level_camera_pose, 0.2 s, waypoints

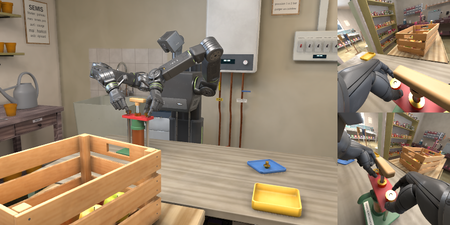R -188 260 1342, 49 87 5, 13 -2 -99, 20, tips 12 17 104, 12 62 105, 5 37 57, -8 35 50, -18 33 46. L -94 259 1290, -42 87 -25, -47 2 88, 21, tips 12 -17 104, 13 -62 106, 6 -38 57, -9 -35 51, -18 -34 46. Base. Camera 1302, 0 20 98, 100 -1 0
R453565586549587505513498401020t500500500i500500500m500500500r500500500l500500500 L477565572458587475453502588021t500500500i500500500m500500500r500500500l500500500 B500500500

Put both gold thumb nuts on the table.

R453565586547587487476498403021t500499500m500500504r500499501l500499500 L477565572451587492488502599021t500501500m500500504r500501502l501501503
